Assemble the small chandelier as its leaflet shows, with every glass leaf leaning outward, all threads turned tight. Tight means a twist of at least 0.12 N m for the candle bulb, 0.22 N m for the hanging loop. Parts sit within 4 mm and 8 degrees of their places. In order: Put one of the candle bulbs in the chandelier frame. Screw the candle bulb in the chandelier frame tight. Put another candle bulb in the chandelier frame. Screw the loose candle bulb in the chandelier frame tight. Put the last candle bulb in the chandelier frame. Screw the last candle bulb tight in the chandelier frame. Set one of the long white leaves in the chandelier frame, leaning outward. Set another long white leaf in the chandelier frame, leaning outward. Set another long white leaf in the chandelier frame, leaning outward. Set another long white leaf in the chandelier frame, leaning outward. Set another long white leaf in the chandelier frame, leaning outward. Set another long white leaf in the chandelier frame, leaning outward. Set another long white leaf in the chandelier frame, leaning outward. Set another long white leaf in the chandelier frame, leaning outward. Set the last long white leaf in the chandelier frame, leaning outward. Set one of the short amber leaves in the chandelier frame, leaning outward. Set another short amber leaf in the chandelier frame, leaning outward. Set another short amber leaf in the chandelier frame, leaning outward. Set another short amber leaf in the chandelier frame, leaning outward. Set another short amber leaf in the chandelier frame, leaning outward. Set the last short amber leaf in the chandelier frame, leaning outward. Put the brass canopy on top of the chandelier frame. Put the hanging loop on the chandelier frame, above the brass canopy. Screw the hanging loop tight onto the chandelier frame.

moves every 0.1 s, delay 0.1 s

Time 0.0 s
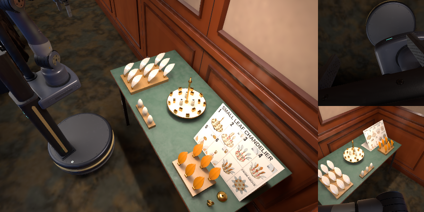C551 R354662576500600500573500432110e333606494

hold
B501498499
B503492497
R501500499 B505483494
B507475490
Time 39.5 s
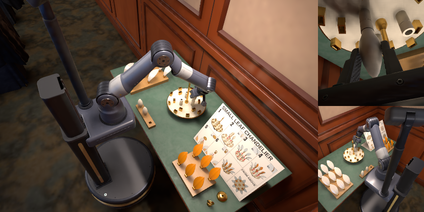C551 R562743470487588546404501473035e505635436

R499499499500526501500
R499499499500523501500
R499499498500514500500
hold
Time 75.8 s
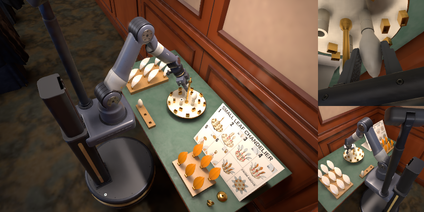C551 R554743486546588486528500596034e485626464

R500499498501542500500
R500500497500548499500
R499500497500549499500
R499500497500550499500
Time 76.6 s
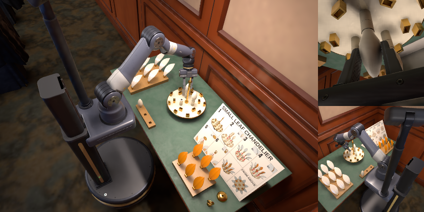C551 R553743486494588453599501488034e501645472

R498500498499540499500
R498500498499534499500
R498500498499529499500
R498500498499527499500
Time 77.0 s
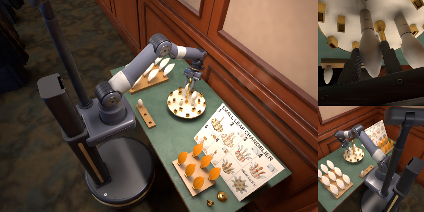C551 R552743486470588463578500438034e507651469

R498500499500528500500
R499500500500526500500
R499500500500522499500
R500500500500514499500
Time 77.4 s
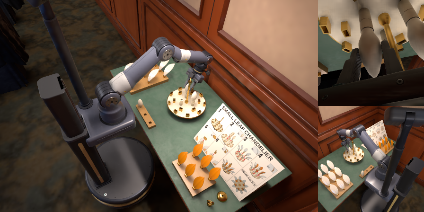C551 R552743486458588476550500414035e510653465

hold
hold
R500500499500501499510
hold
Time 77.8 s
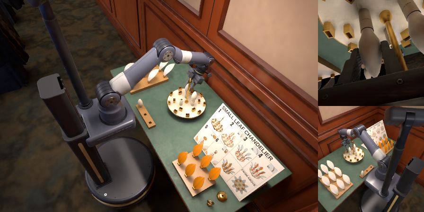C551 R552743486457588479543500410034e510653465

hold
hold
R500496500
R502484501
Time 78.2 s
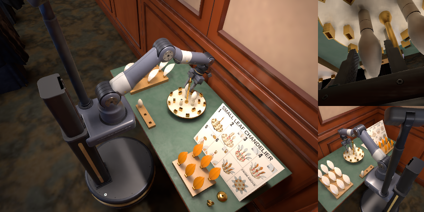C551 R552743486457588479543499409044e510653465

R503472502501499500500
R494471502502491497500
R481476501504482494500
R469485500505476492500
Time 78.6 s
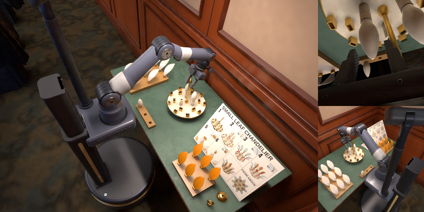C551 R551733487462590478551500414044e503643464

R463494498507473492508
R461499497508471492500
R460500496509471493500
R459501496510471494500
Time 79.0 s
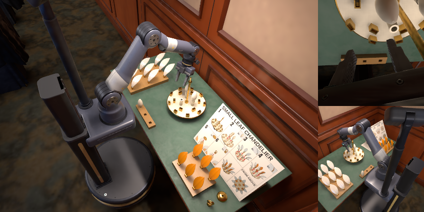C551 R535731486483596476581500442052e485625461

R460503494511471495500
R460504493512471497500
R459505493512471498500
R460506492511471499500
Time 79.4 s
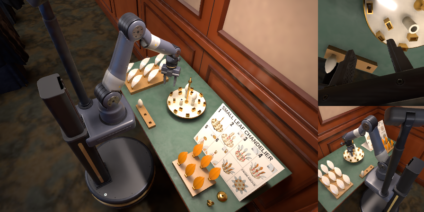C551 R518733484498599489598500482052e470614453

R459507490512471500500
R459508489512472502500
R459509488511472503500
R458511486511471504500
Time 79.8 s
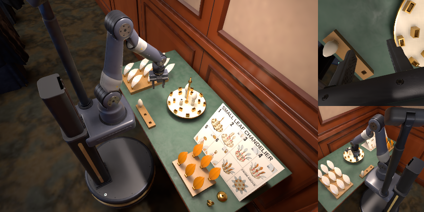C551 R500736480499600506597500525052e460609446

R458512484511470505500
R459513483510471507500
R460515483509473507500
R471521488506480505500
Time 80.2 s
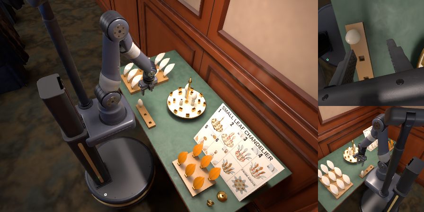C551 R482742473485597518577500564052e461609443

R483526494503489503500
R493518498501495502500
hold
hold
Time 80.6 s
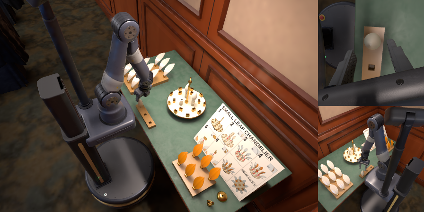C551 R475750471478596520566500575052e470613448

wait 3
R500500500
hold
R500500500
hold
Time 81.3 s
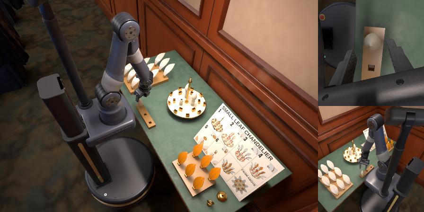C551 R475750471478596520566500575052e469613448

hold
R499509501
R498519502
R497524502
R497525502
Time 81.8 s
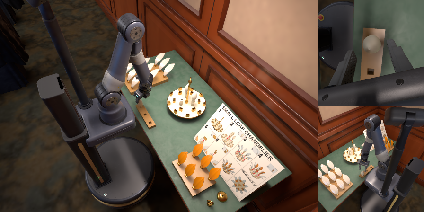C551 R474757472478596520567500575052e477618454

R497523501
R497519501500500500468
R499510500
R500503499
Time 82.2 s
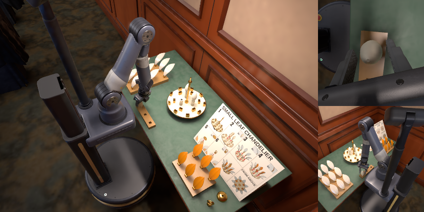C551 R473765472478596519566500575041e486625460

hold
hold
hold
R500497500
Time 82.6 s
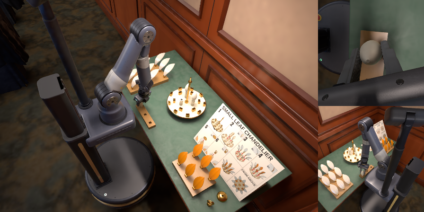C551 R473765472478596520567500575034e486625460

R500486500
R500474500
R501467500500501500500
R505465499500503500500
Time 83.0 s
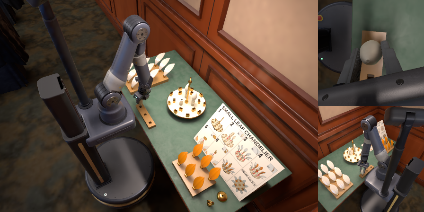C551 R474756473478596520567500574034e475616453

R522470497500511500500
R541476497500520500500
R554480497500527500500
R559482496500529500500
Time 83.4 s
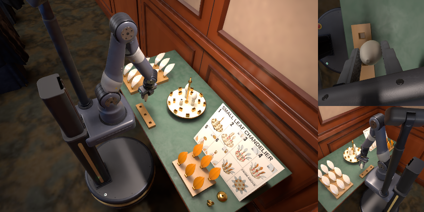C551 R489744471484596525584500554034e468611443

R560483495500530500500
R560483495500530499500
R561483495500529499500
R560483495500529500500
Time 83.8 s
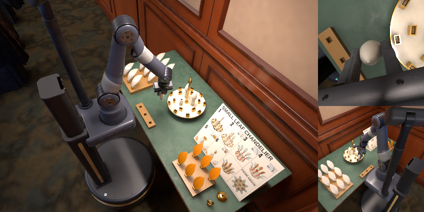C551 R516736469497596529599500512034e471612439

R559485496500529500500
R555489498500525499500
R543501503500516499500
R528511507500507500500
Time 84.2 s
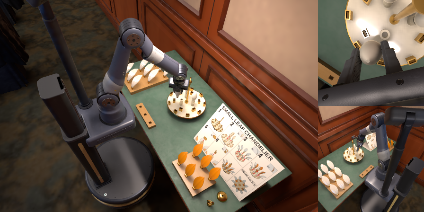C551 R539733469507596529597500476034e479615439

R514510506
R504503502500500499500
hold
hold
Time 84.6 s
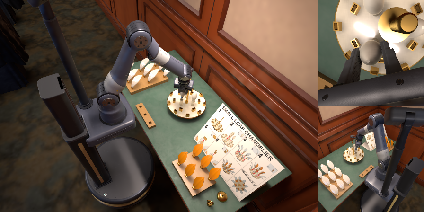C551 R543735471508596529597500475034e483618440

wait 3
R498500499
hold
R499499499
hold
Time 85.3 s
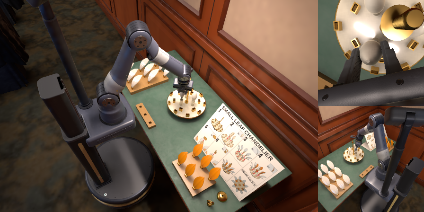C551 R542735470508596529597500475034e482617440

hold
R500501500500493500500
R500503499500486501500
R500505499500482501500
R500505499500483500500
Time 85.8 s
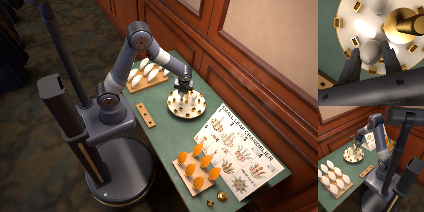C551 R543736470503596529599500488034e485619440

R499507499500489500500
R499509499500495500500
R499510500
R499509500
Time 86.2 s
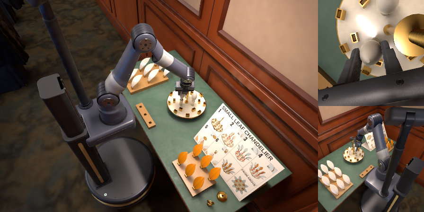C551 R543740470499596529600501503034e489621441

R499506499
hold
hold
R499502499499509500500
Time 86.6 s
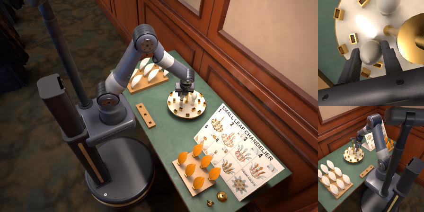C551 R543741470499596529600500503034e489622441

R499502499499520500500
R500502499500529500500
R500502499500535500500
R499502499500538501500
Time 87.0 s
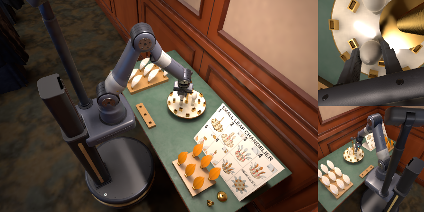C551 R543741470511596528593500464034e486620441

R499502499500539501500
R499502499500539501500
R499502499500537501500
R499502499500534501500
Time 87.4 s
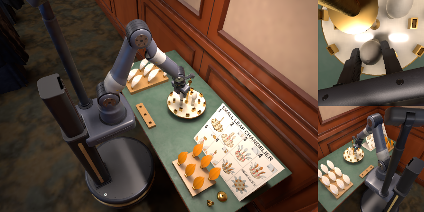C551 R543741470524596517559500419034e482618444

R499502499500533501500
R498502499501533500500
R498502499501533500500
R498502499501534501500
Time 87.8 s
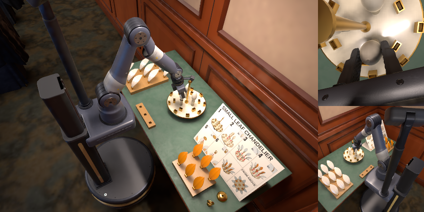C551 R543742470530595504514500401034e480618448

R498502500501536501500
R498502500501537501500
R498502500501537501500
R498502500501532500500
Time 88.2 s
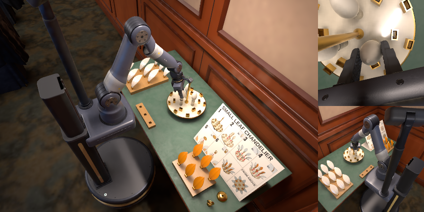C551 R543742469527596489460500408034e481619452

R498502500501524500510
R498501500501514500508
R500498500
hold
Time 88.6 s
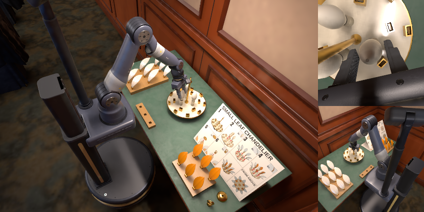C551 R543742470524596483440501420042e482620454

R500498500500499500500
R500499500500490500500
R500499500500479500500
R499499499501468500500
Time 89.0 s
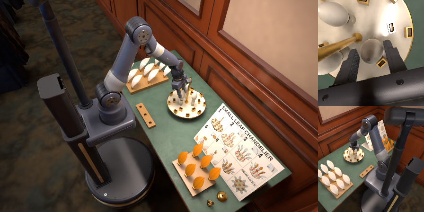C551 R543742470526596487454501411042e481620453

R499500500501460500500
R500500499500459500500
R500499500500461500500
R500499500500463500500
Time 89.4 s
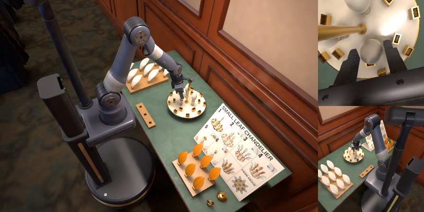C551 R543742470528596504511501401042e480618448

R500500500500465500500
R499500499500464500500
R499500500500463500500
R499500500500460500500
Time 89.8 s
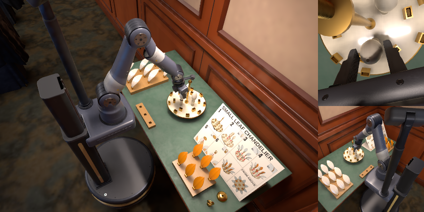C551 R543742470522596518560501420042e482618444

R499500500500456500500
R499499500500453499500
R499499500500453499500
R499500499500461500500
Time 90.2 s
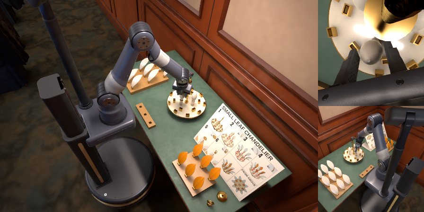C551 R543741470506596528597501476042e487620441

R499500499500472500478
R499500499500485500500
hold
hold
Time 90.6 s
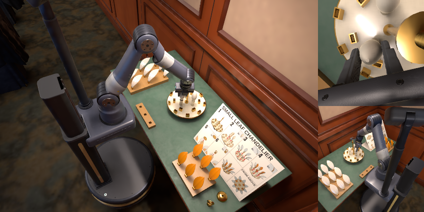C551 R543742470499596529600501503034e489622441

R499499500500502500500
R499499500500510500500
R500499500500521500500
R500500500500534500500
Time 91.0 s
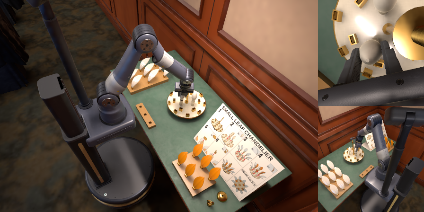C551 R543742470503596529599501487034e488621441

R500500500500543500500
R500500500500546500500
R500499499500545500500
R500499500500541500500
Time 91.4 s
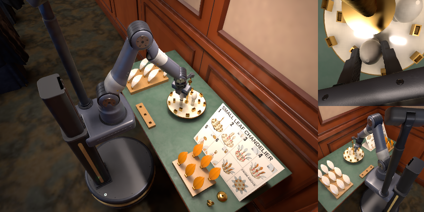C551 R543742470520596520570501428034e483618443

R499499500500538500500
R499499500501536500500
R499499500501535500500
R499499500501535500500
